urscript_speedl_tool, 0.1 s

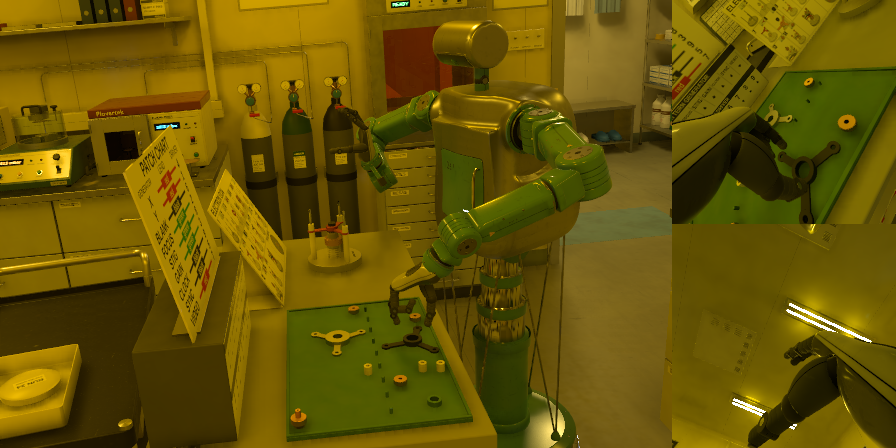R -21 354 1924, -85 -36 -37, 33 -93 15, 96, tips 15 -12 123, 21 106 124, 4 106 125. L 109 641 1278, 0 100 1, 96 0 -29, 32, tips 15 -14 124, 15 -79 125, 6 -43 74. Base. Camera 702, -2 31 95, 100 8 0

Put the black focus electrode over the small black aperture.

speedl(in_tool([0.000, 0.000, 0.000, 0.00, 0.00, 0.00]), a=5) # right
rq_move(0) # right
set_thumb([0.000, 0.000, 0.000]) # right
set_index([0.000, 0.000, 0.000]) # right
set_middle([0.000, 0.000, 0.000]) # right
speedl(in_tool([0.003, -0.004, 0.062, 0.00, 0.00, 0.00]), a=5) # left
rq_move(172) # left
set_thumb([0.000, 0.000, 0.000]) # left
set_index([0.000, 0.000, 0.000]) # left
set_middle([0.000, 0.000, 0.000]) # left
set_base([0.000, 0.000, 0.00])
